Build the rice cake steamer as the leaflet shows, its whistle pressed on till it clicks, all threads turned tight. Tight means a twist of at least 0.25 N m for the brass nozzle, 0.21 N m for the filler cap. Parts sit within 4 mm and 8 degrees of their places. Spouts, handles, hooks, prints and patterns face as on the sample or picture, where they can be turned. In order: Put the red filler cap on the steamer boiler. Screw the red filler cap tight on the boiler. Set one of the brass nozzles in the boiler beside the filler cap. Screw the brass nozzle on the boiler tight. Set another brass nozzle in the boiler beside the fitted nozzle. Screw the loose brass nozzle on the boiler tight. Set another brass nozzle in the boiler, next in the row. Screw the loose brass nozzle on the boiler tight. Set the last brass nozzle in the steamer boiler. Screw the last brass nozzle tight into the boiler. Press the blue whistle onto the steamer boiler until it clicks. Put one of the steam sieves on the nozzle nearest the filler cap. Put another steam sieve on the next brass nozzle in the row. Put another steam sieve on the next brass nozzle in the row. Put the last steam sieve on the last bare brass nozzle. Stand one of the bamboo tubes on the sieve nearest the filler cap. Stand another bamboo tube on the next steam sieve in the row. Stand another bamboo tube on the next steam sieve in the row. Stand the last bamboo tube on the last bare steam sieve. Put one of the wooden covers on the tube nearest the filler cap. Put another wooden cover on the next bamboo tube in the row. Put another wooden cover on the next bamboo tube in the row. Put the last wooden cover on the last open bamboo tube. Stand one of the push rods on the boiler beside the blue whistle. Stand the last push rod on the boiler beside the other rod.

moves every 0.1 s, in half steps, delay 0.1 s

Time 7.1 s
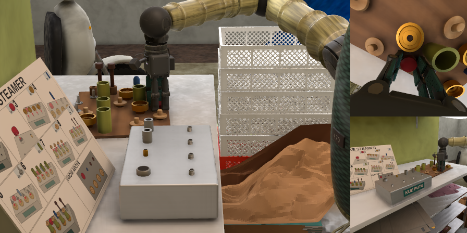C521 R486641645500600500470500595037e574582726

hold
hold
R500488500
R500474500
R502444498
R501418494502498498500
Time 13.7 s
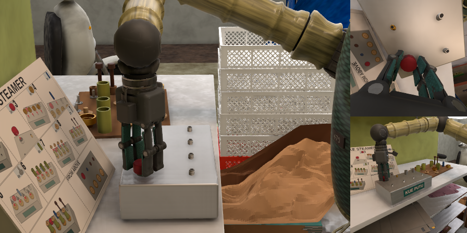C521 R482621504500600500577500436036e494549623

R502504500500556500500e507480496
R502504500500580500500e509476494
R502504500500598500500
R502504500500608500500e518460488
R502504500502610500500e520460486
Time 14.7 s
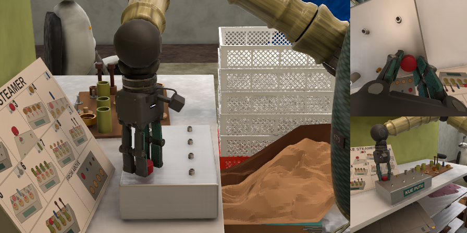C521 R482622504500600499428500431036e504528617

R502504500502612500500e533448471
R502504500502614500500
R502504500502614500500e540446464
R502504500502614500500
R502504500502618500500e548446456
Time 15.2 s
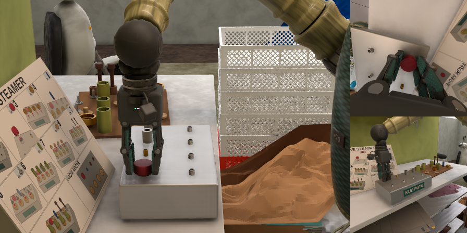C521 R482622504500600499404500528036e515513608

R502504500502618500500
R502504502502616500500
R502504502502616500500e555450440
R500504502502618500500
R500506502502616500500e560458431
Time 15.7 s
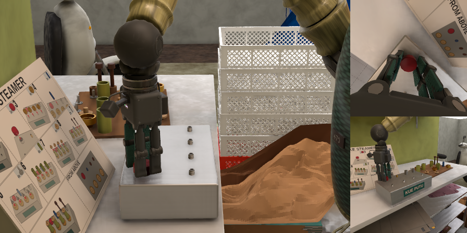C521 R482622504500600499491501600036e529500594

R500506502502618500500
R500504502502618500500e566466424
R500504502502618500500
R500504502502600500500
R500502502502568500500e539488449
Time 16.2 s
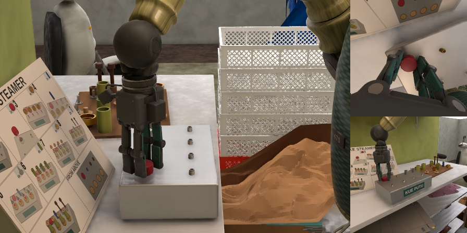C521 R482622504500600499577501564036e546491575

R500502502502538500510
R500502502502516500508
R500502502
hold
R500500500500488500500
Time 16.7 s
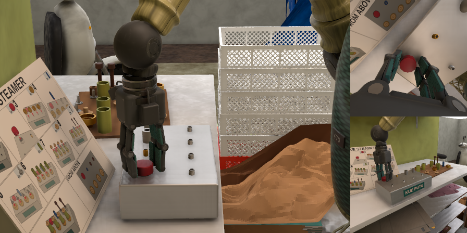C521 R482622504500600500590500543045e549490571

R500500500500462500500
R500500500500432500500e460512547
R502500500500404500500
R500500500500388500500e434528576
R500500500500382500500
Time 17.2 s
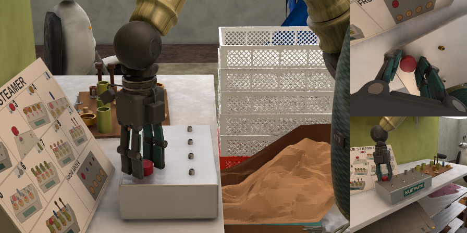C521 R482622504500600500542500591045e538494584

R500500498500382498500e431542575
R502500498500384498500
R500500500500382500500e436552566
R500500500500382500500
R500500500500382498500e442558556
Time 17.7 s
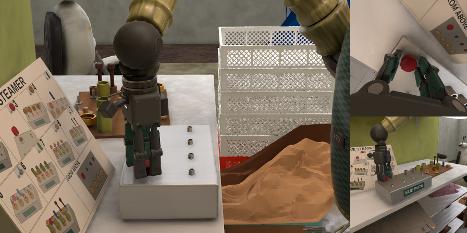C521 R482622504500600500446499584045e521507602

R500500498500382498500
R500502498500382498500e450558545
R502500500500386500500
R502500500498388500500e458556535
R502500500500388498500
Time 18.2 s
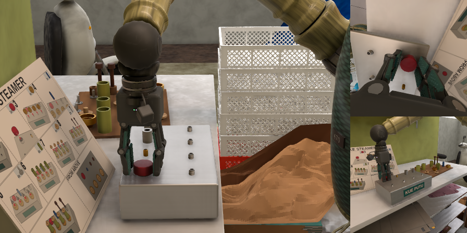C521 R482622504500600500400500492045e508522613

R500502500500388498500e462558526
R500500498500390500500
R502500498500390500500e471550520
R502500500500392500500
R500502500500392498500e475550517
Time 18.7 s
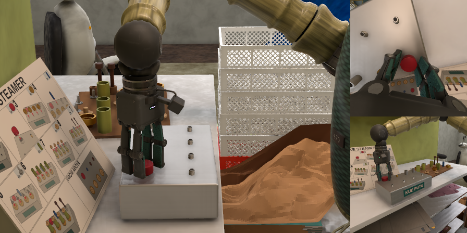C521 R482622504500600500456500410045e500536619

R500500500500392500500
R500500500500394500500e478546515
R500500500500394500500
R500502498500392498500e481544508
R502500498500406500500
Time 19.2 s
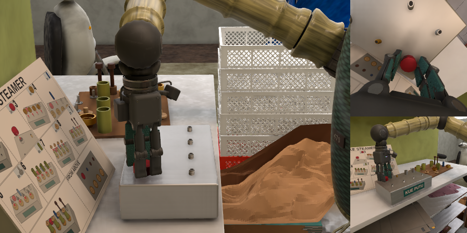C521 R482622504500600500552500415045e494548622

R500500500500436500500
R500498500500466500483e495514503
R500500500500486500500
hold
hold
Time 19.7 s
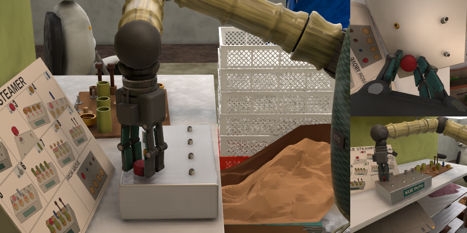C521 R482622504500600500583500444037e493551623

hold
hold
hold
hold
R502502500500528500500
R502502500500556500500e507480496
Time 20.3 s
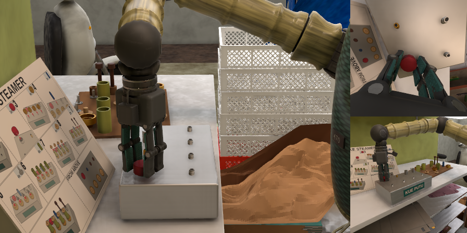C521 R482622504500600500578500437036e493550623

R502502500500580500500
R502504500500600500500e513468493
R502504500500606500500
R502504500500608500500e518460488
R502504500500608500500
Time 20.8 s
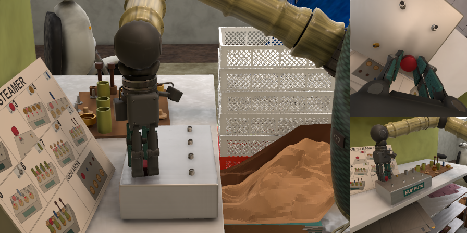C521 R482622504500600500501500400036e497541621

R502504500500608500500e522458485
R502504500500610500500
R502504500500612500500e527454480
R502504500502612500500
R502504500502614500500e530450476
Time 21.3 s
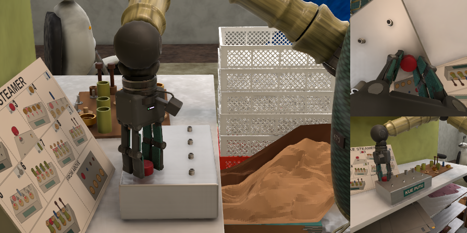C521 R482622504500600500415500447036e504528616

R502504500502614500500
R502504500502612500500e536446468
R502504500502614500500
R502504500502616500500e545446458
R502504500502618500500
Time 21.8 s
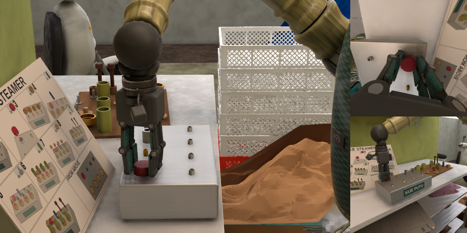C521 R482622504500600499412500548036e515513608

R502504500502618500500e551446449
R502504502502616500500
R502504502502618500500e557450438
R502504502502620500500
R502504502502618500500e563456426
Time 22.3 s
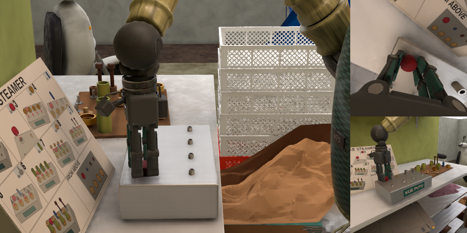C521 R482622504500600499504501600036e530499593

R502504502504618499500
R500504502504618499500e567468419
R500504502504610499500
R500502502504578499500
R500502502504544499510e525492462
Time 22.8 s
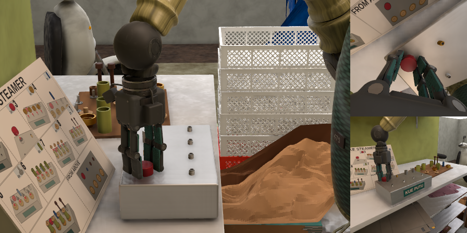C521 R482622504500600499585501552036e546491575

R500502502502520500508
R500502500502506500500
hold
R502500498500494500500
R500500500500470500500
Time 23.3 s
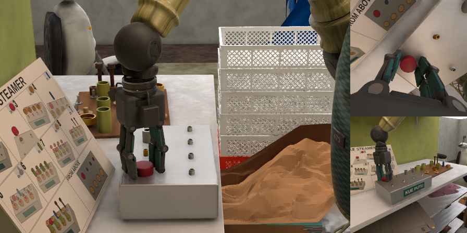C521 R482623504500600500589500546044e547491573

R500500502500442500500
R500500500500412500500e447520564
R502500500500390498500
R498500500500384498500
R500500500500382500500e433542573
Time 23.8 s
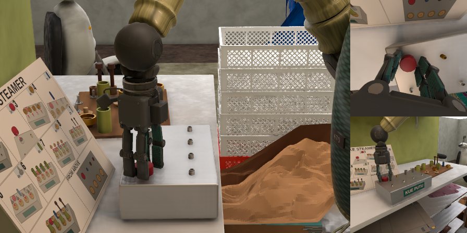C521 R482623504500600500526500596044e534497588

R502500498500382500500
R500500500500382498500e436552566
R500500500500382498500
R500500500500382500500e444556554
R502500498498384500500
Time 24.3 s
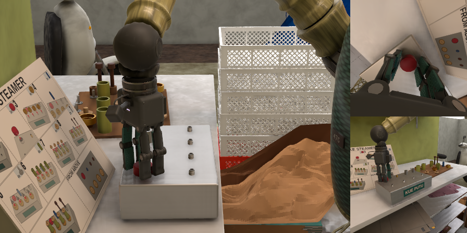C521 R482623504500600501425499566044e517511605

R500500498500384498500e450560545
R500500500500384498500
R500502500500386500500e460556533
R502500500500388500500
R502500498500388500500e466554525
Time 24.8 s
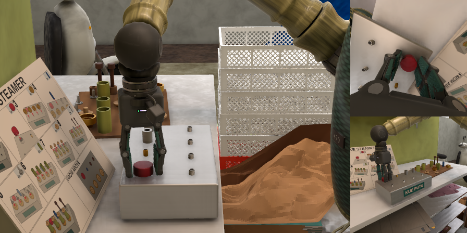C521 R482623504500600500406500466044e506526615

R500500498500390498500
R500502500500392498500e471550520
R500500500500392500500e473548518
R502500500500392500500
R502500498500394500500e478544513
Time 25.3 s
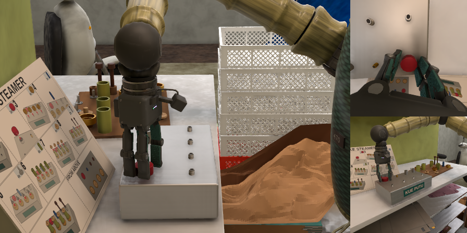C521 R482623504500600500480500402044e498539620

R500500500500392500500
R500500500500392500500e482542510
R500500500500392500500
R502502500500400498500e483540507
R500500498500428498500
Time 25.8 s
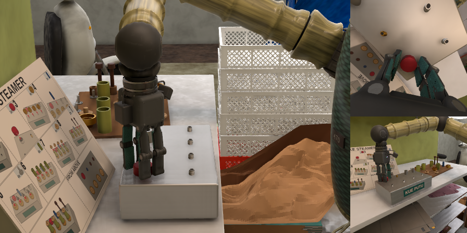C521 R482623504500600500575500434044e493550623

R500500500500458500483
R502498500500480500500
R502500500
R500500500500500500500
hold
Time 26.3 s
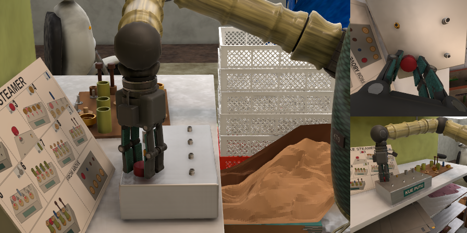C521 R482623504500600500584500445037e493551623

hold
R500502500500526500500e502498498
R502502500500556500500
R502502500500582500500e511474492
R502504500500600500500e513468493
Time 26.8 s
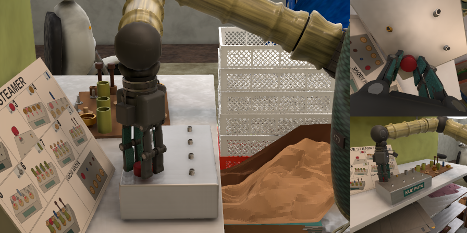C521 R482623504500600500558500419037e494548622

R502504500500606500500
R500504500500608500500e518458488
R500504500500610500500e518460488
R500504500500610500500e520460488
R502504500502608500500
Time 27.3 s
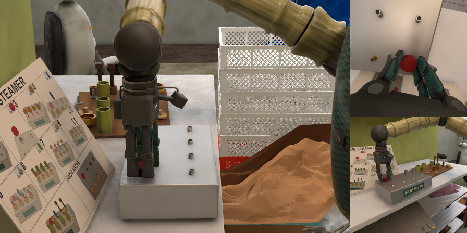C521 R482623504500600500462500407037e499537620

R502504500502608500500e525454481
R502506500502610500500
R502508502502610500500e528454476
R502510502502608500500e529454474
R502512502502612500500e533452469
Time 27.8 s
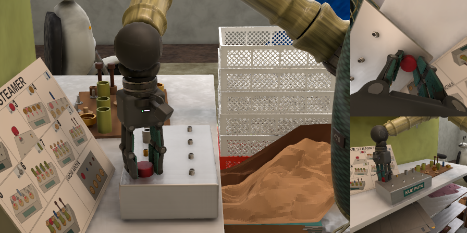C521 R482623504500600499401500484037e507524614

R502514502502612500500e536450464
R502516502502614500500e539448460
R502516502502606500500e538452458
R502518502502588500500e533462461
R502518502502570500500
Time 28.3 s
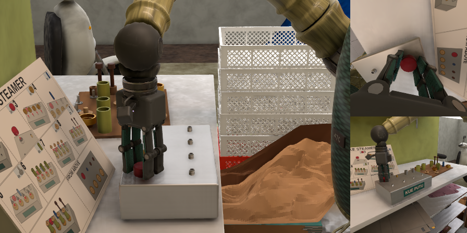C521 R482623504500600499430500572037e517511605

R502516502502554500500
R502514502502536500500
R502514502502522500500
hold
hold
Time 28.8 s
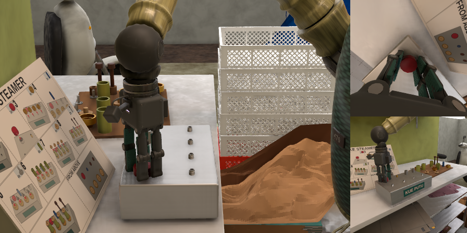C521 R482624504499600500451500587036e521507601

R502506502500508498500
R502502502500508498510
hold
R500500500
hold
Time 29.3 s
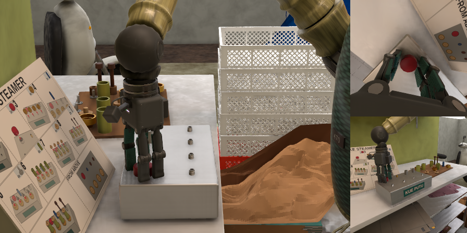C521 R482624504500600500453500588046e521507601

hold
hold
R502488500
R500476500e504496509
R499458506e510490520
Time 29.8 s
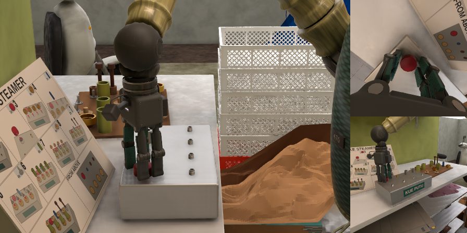C521 R482621504500600500454500589046e522506602

R499448516500498500500e516486529
R500456543500496500500e516486550
R498476572500492500500e514492571
R493492599500486500500e512500591
R492498614502482500516e511508608
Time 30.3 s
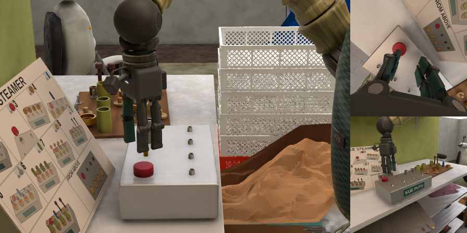C521 R481613519500600499449500586046e526503618

R491500620502476500500e513516616
R492500622500468500500e516524619
R492500622500460500500e517532625
R493500620502456500500e520538620
R493500620502452500500e524546620
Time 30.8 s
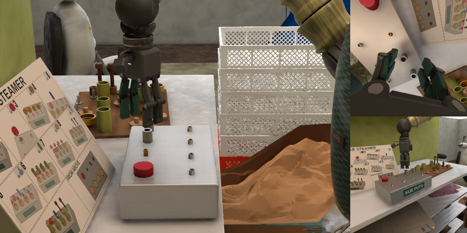C521 R479613555500600499422500562062e530511651

R491500620502448500500e528552621
R492500622502446500500e531556616
R493502620502444500500e536562611
R491504620502446500500e542566606
R492506622502448500500e544568599
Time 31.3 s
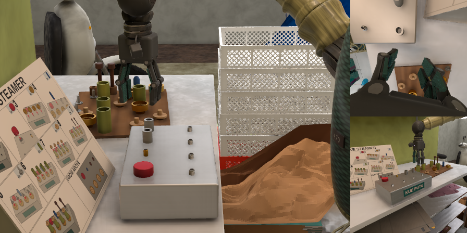C521 R477613584500600499402500521062e540527684

R492512622502454500500e547570595
R491516620502458500500e550572586
R491522620502466500500e553574579
R491524620502472500500e553576573
R493526618502478500500e552576565
